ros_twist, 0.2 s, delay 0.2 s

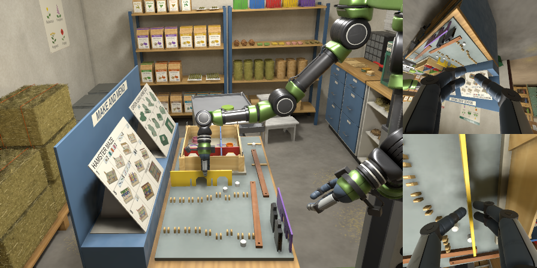R 679 -152 954, 0 -11 -99, -4 -99 11, 12, tips 0 -15 145, 12 14 146, -12 14 146. L 407 466 1215, 47 -50 -73, 68 73 -7, 15, tips 0 17 145, 12 -15 146, -12 -15 146. Base. Camera 672 1141 1710, 1 -91 -40, -100 0 -4

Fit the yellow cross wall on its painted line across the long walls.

right_twist: {linear: {x: 0.002, y: 0.001, z: -0.005}, angular: {x: 0.00, y: 0.00, z: 0.00}}
right_gripper: {position: 0.004}
right_thumb: {thumb_x: 0.000, thumb_y: 0.005, thumb_z: 0.000}
right_index: {index_x: 0.000, index_y: -0.005, index_z: 0.000}
right_middle: {middle_x: 0.000, middle_y: -0.005, middle_z: 0.000}
left_twist: {linear: {x: 0.000, y: 0.000, z: 0.000}, angular: {x: 0.00, y: 0.00, z: 0.00}}
left_gripper: {position: 0.015}
left_thumb: {thumb_x: 0.000, thumb_y: 0.000, thumb_z: 0.000}
left_index: {index_x: 0.000, index_y: 0.000, index_z: 0.000}
left_middle: {middle_x: 0.000, middle_y: 0.000, middle_z: 0.000}
cmd_vel: {linear: {x: 0.000, y: 0.000}, angular: {z: 0.00}}
